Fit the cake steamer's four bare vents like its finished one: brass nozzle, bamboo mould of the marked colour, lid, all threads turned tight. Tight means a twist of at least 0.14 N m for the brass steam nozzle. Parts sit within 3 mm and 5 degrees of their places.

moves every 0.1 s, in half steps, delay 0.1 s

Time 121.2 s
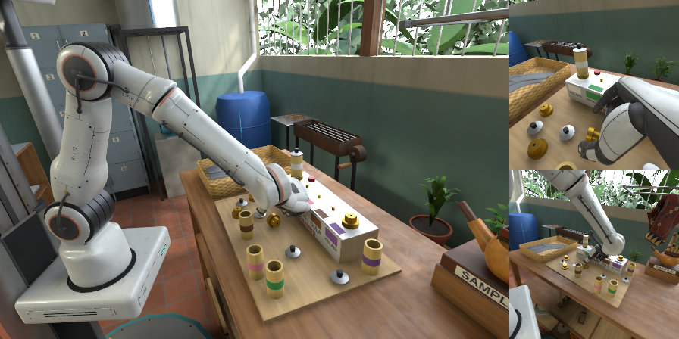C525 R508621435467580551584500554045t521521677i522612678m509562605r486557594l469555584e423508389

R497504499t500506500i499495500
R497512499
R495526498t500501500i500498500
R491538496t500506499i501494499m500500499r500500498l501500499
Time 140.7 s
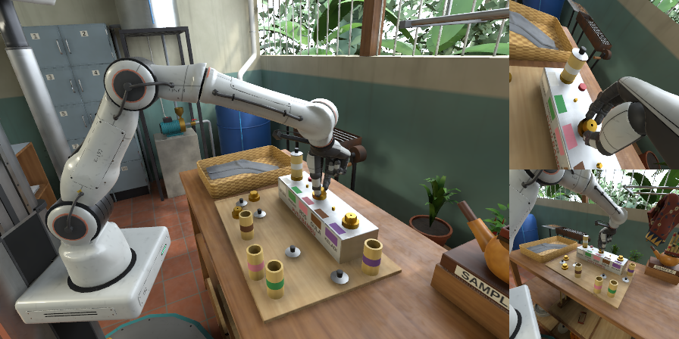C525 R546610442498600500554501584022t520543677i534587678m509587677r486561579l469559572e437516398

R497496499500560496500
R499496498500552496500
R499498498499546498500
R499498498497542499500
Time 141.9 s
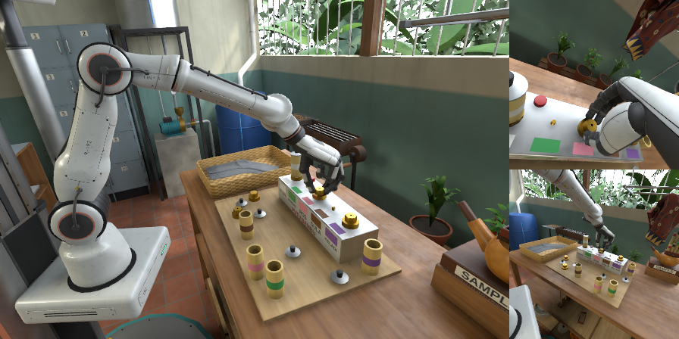C525 R546610442500600501600500494022t521543676i534587678m509587677r486561579l469559572e421508405

R498496501497570499500
R498496501497576499500
R500496500498586501500
R500496500499590503500
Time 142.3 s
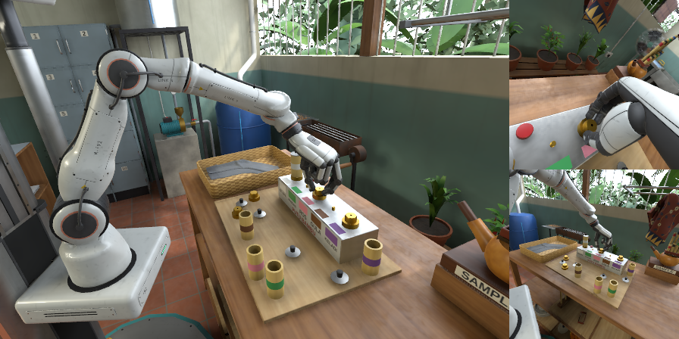C525 R546610442501600501582500443023t521543676i534587678m509587677r486561579l469559572e426511411

R498496501499588503500
R498496501499584503500
R498496501499578503500
R498496501499572503500
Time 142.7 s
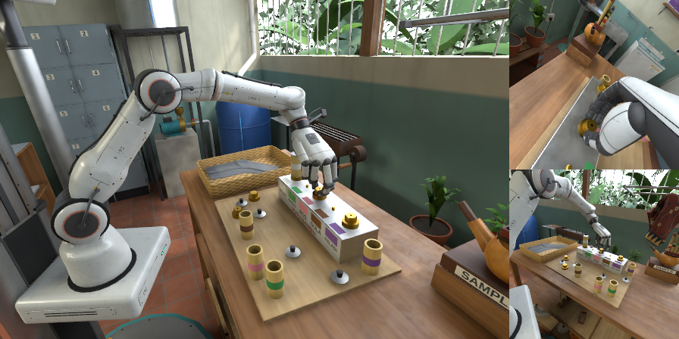C525 R546610442501600500523500403023t520543676i534587678m509587677r486561579l469559572e443527424

R498496501499566503500
R498496501501552502500
R498496501501538502500
R498498501501524502500
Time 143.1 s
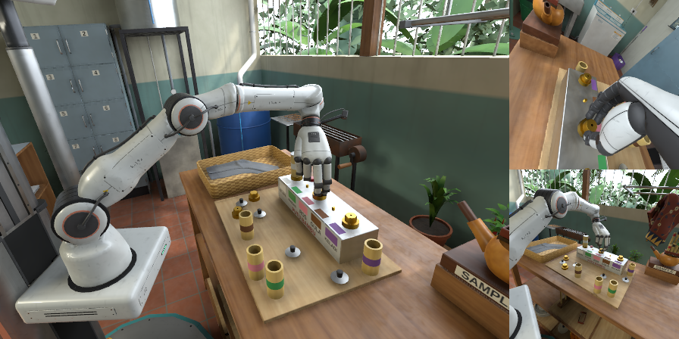C525 R546610442501600499486499401023t520543676i534587678m509587678r486561579l469559572e452540428

Rt504514496
hold
hold
R497498499503500501500t503509498i499495499m500493498
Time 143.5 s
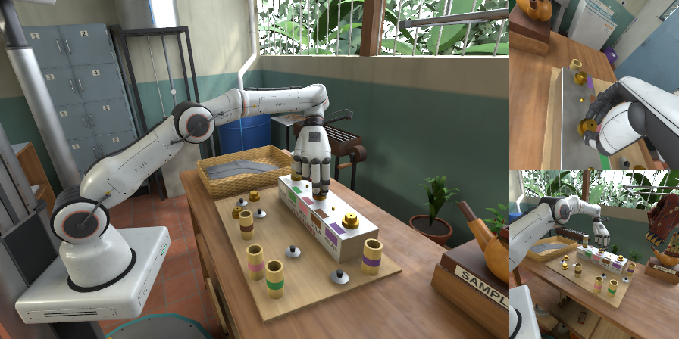C525 R546610442500600498479499402022t521543676i534587678m509587678r486561579l469559572e456546429

Rt501503500i500499500m500498500
Rt500499500i500501500m500501500
R498498501t499499500i500501500m500502500
R498498501501490502500t500498500i500502500m500502500
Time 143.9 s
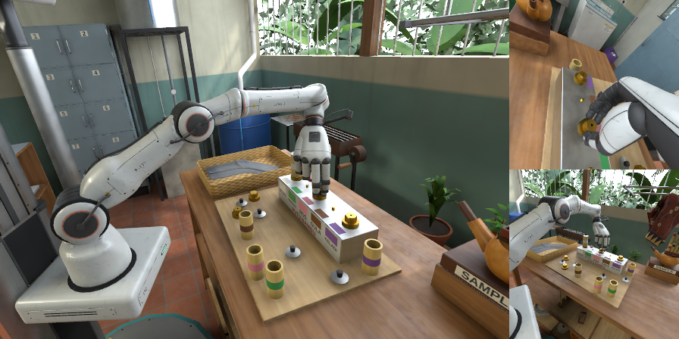C525 R546610442500600499478499402025t521542677i534589678m509588678r486561579l469559572e456545429

R497498499501476502500t500498500i500502500m500502500
R497498499501458502500t500494500i500507500m500507500r500499502l500499502
R497498499502444499500t500496500m500507500r500499505l501497504
R496496498502434499500r500498505l501496506
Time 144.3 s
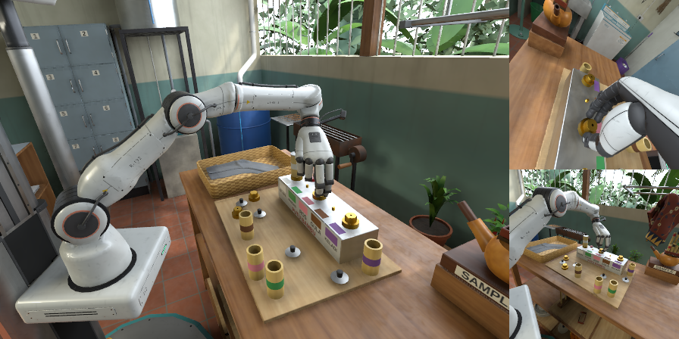C525 R546610442499600499502499400034t520538677i534593678m509594678r486560581l469559573e451539427

R496494498502428499500t501499500r500498509l501498507
R496496498502422499500
R496496498502418499500r500500505l501500503
R496496498502416499500r500500503l501500502
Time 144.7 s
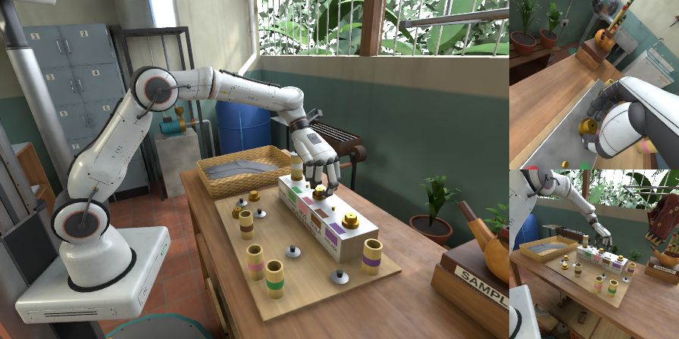C525 R546610442499600499555500417039t521536677i534596678m509597678r486558590l469556581e438522421

R496496498501414497500r500500503l500500503
R495496496502414496500
R495496496503420498500l500500502
R498496497502430499500
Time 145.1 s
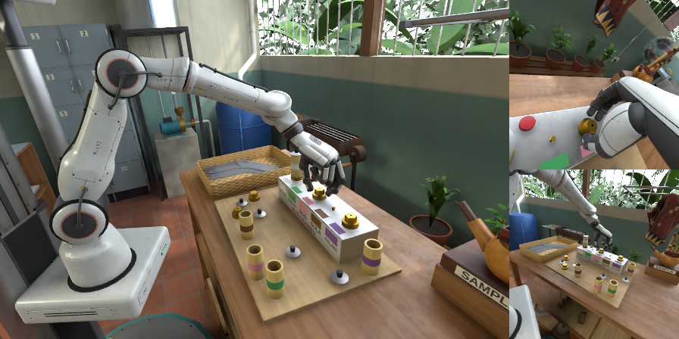C525 R546610442499600499594501466039t521536677i534596678m509597678r486558593l469556584e426511411

R498496497502440499500r500499501
R498496497503450498500
R497496495503456498500
R499496494502460499500
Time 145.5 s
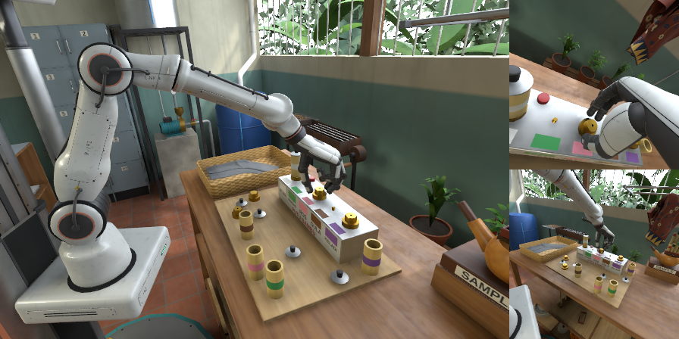C525 R546610442499600499600501509039t521536677i534596678m509597678r486557594l469556585e422508405

R500496496502462499500
R499498498503460501500
R498498497503460501500
R498498497503458501500
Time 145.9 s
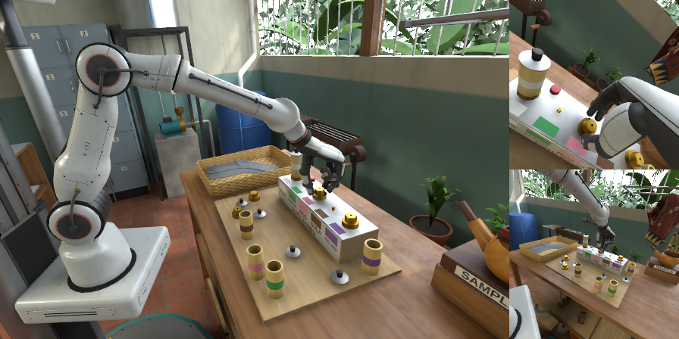C525 R546610442500600499591501542039t521536677i534596678m509597678r486557594l469556585e424508401

R498498497503458501500
R499498498502454499500
R499496498502448499500
R499498498503442501500
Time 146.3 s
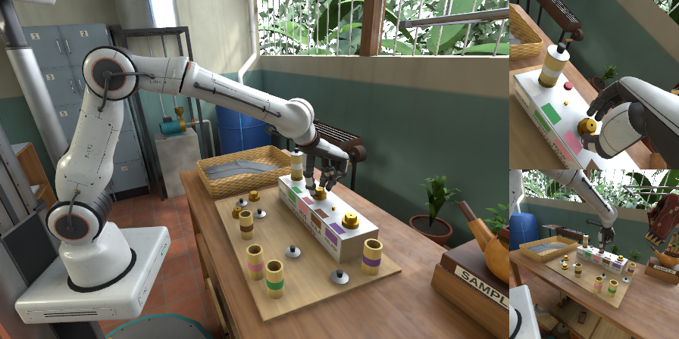C525 R546610442501600498574501567039t521536677i534596678m509597678r486557594l469556585e427510400

R499498498502434503500
R499498498501426502500
R499498498503420501500
R498498497502418503500
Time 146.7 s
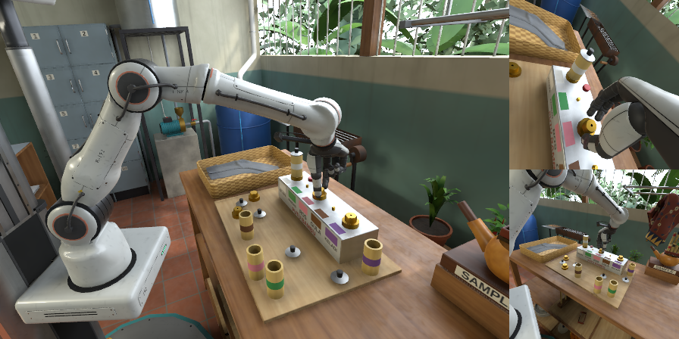C525 R546610442502600499531501595039t521536677i534596678m509597678r486557594l469556585e438517399

R498500497502420503500
R499500498502426503500
R499500498500436504500
R497500499499442503500
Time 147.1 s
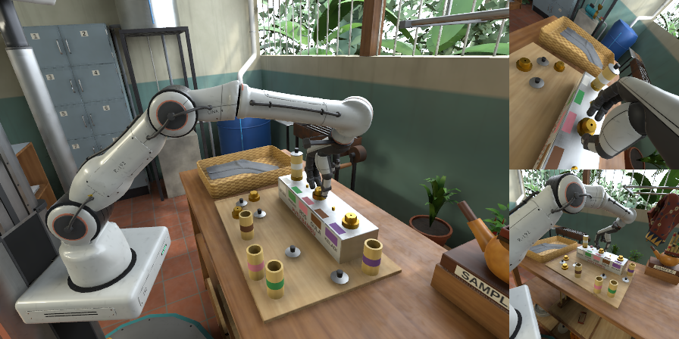C525 R546610441502600500473500596039t521536677i534596678m509597678r486557594l469556585e455531400

R496500500499452503500
R497498499499466503500
R497500499499478503500
hold
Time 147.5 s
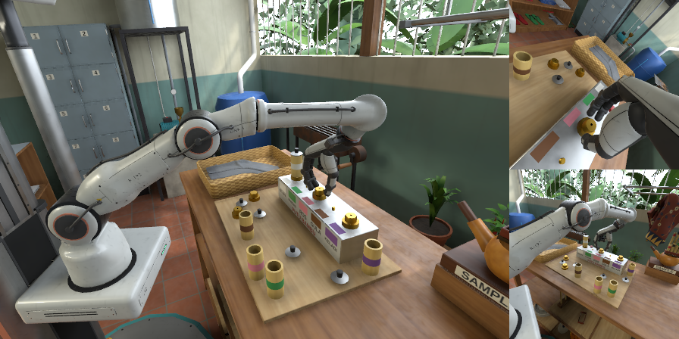C525 R546610442502600501444501583039t521536677i534596678m509597678r486557594l469556585e465547403

R495500498499498503500
hold
hold
Rt500505500i500495500m500495500
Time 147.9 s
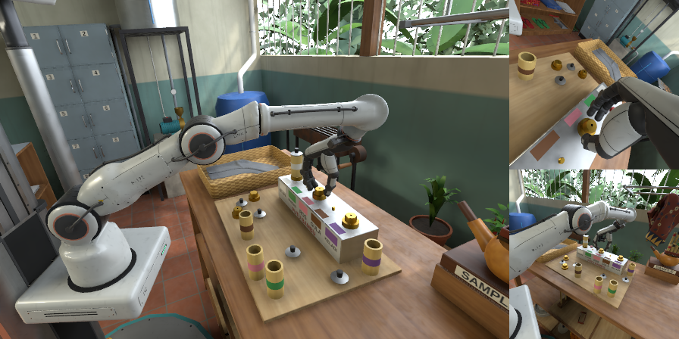C525 R546610442501600500442500582039t521536677i534596678m509597678r486557594l469556585e466550404

R496500498
R496500498500502500500i500495500m500494500
Rt500504500i500494500m500494500
Rt500504500m500499500
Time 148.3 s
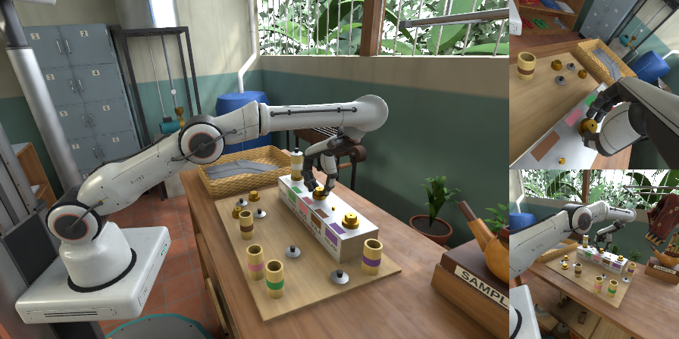C525 R546610442500600500443500582029t521541677i534591678m509592678r486557594l469556585e466550403

R499498498500502500500t500499500i500494500
Ri500494500
Rt500504499i499498499m500496499r500500499
Rt501511498i499496498m500493498r500501497l501500497
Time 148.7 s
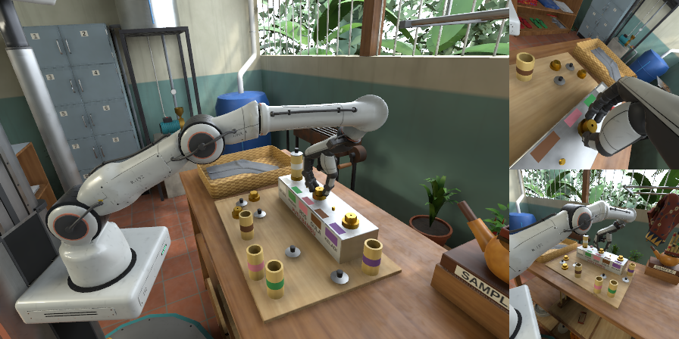C525 R546610442500600500444500583027t521540677i535586679m509592678r486557594l469556585e466550403

R498498497500504500500t501516496i498494497m500492497r500500496l501501496
R497496499500514500500t501510497i499494498m500496498r500500496
R497496499500526500500t501509498r500500496l501501496
R499496498502540499500t501510498i499493498r500500496
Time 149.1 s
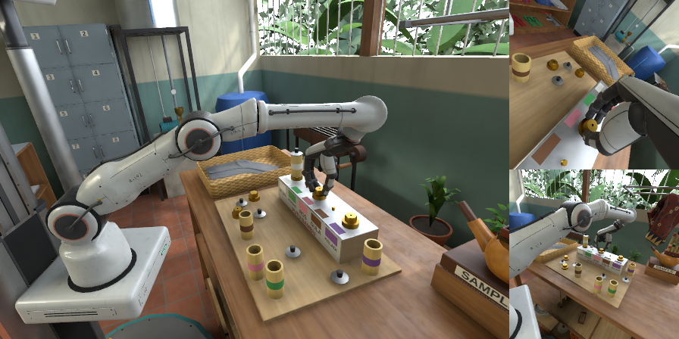C525 R546610442500600500450500587023t521543676i534587678m509588677r486557590l470557581e465547403

R499496498502554499500t501512497m500495498r500500496l501501497
R499496498501568497500t501514497i498492498r500501496l500501497
R499496498501576497500t502514496m499494498r500501496l500501497
R499496498501582497500r499501496l500501497
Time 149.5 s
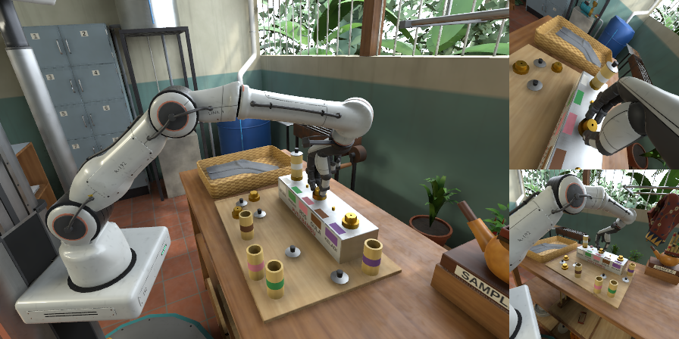C525 R546610442499600499491501600023t521544676i534587678m509589677r486557585l470558576e455532400

R499496498501584497500i498491497r499501496l500501497
R499496498501580497500
R499496498500576496500
R499496498500570496500t501514496r500502499l500500499
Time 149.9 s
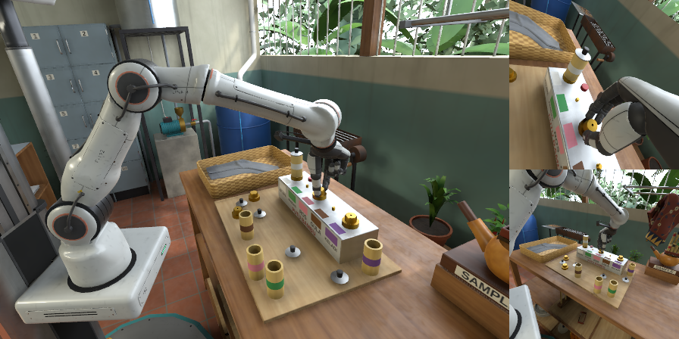C525 R546611442497600501551501586022t522544676i534587678m508588677r486558581l469559573e439517398

R499496498500562496500
R498496497498554497500
R498496497497548499500r499502499
R499496498499544498500
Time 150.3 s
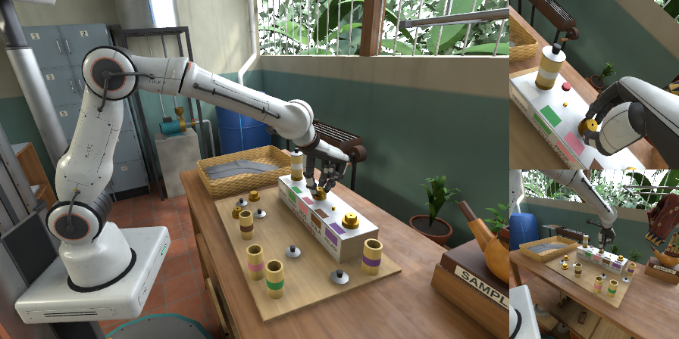C525 R545611442499600501584500555022t522544676i534587678m508588677r486560580l469559572e427510400

R499496498499542498500
R499496498499540498500
R499496498497538499500
R498496497498540501500
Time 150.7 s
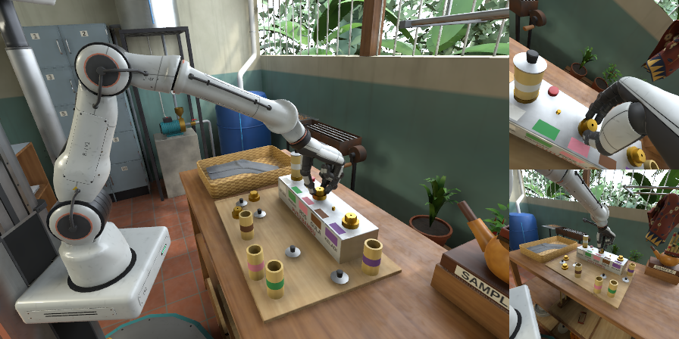C525 R546611442500600501597500526022t522544676i534587678m508588677r485561579l469559572e423508402

R498496497500540500500
R498496497499542498500
R498496497497548499500
R499496498498554501500t499514496
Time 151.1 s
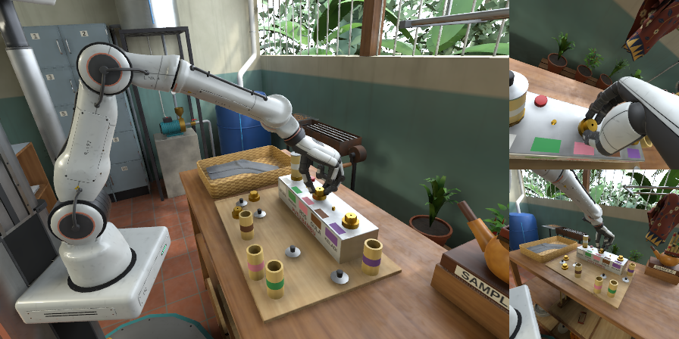C525 R546611442500600501600500494022t522544676i534587678m508588677r485561579l469559572e421508404

R499496498498562501500
R498496497498574501500
R498496497498586501500
R498496497498588501500
